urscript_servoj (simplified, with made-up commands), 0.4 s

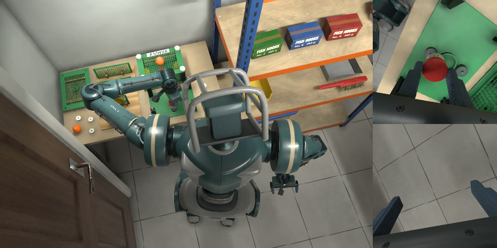R joints 22 34 -124 56 -131 32 -110, 56 -375 435, -29 -25 -92, -7 97 -24, 110. L joints 80 58 -97 126 77 -81 12, 352 215 876, 0 0 -100, 83 56 0, 39. Torso joints 396. Base. Camera -317 37 2205, 38 8 -92, 7 -100 -5
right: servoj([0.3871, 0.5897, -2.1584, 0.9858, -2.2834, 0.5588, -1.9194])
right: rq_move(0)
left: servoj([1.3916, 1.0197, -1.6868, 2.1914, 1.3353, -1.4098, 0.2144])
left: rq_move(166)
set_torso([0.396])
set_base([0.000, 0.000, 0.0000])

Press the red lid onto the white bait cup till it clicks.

right: servoj([0.3865, 0.5890, -2.1584, 0.9840, -2.2822, 0.5576, -1.9207])
left: servoj([1.3918, 1.0182, -1.6867, 2.1909, 1.3356, -1.4106, 0.2154])
left: rq_move(200)
set_base([0.000, -0.003, 0.0050])
